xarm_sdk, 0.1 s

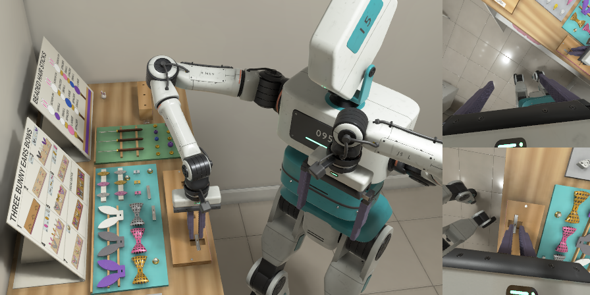R 380 -228 52, 0 0 -100, 75 -66 0, 16. L 347 136 358, 0 0 -100, 0 -100 0, 128. Base. Camera 1140 437 1235, -60 -47 -65, -64 77 4
right.set_servo_cartesian([379.6, -227.8, 51.7, 179.9, -0.2, 48.7])
right.set_gripper_position(106)
left.set_servo_cartesian([347.1, 136.5, 358.2, 180.0, 0.0, 0.0])
left.set_gripper_position(850)
base.move(0.0, 0.0, 0.0)

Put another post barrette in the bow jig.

right.set_servo_cartesian([380.2, -271.4, 61.1, 180.0, 0.0, 48.6])
right.set_gripper_position(126)
left.set_servo_cartesian([347.0, 136.1, 358.2, 180.0, 0.0, 0.0])
base.move(0.1, 0.0, 0.0)
